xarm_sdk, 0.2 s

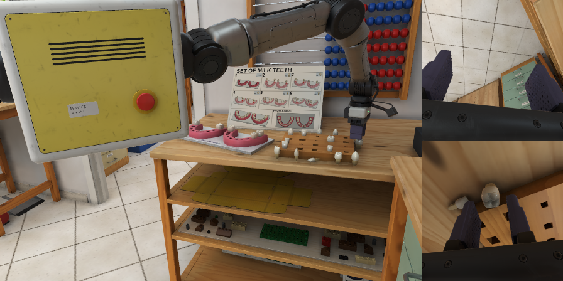R 104 -818 836, 0 0 -100, -54 84 0, 36. L 449 15 1140, 0 0 -100, 0 -100 0, 94. Base. Camera -672 17 1196, 89 -32 -32, -36 -93 -6
right.set_servo_cartesian([103.7, -818.5, 836.2, 179.8, 0.0, -147.6])
right.set_gripper_position(323)
left.set_servo_cartesian([448.6, 15.4, 1140.3, 180.0, 0.0, 0.0])
left.set_gripper_position(850)
base.move(0.0, 0.0, 0.0)

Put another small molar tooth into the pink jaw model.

right.set_servo_cartesian([102.8, -818.7, 829.2, 179.8, 0.0, -148.2])
left.set_servo_cartesian([448.6, 15.3, 1140.3, 180.0, 0.0, 0.0])
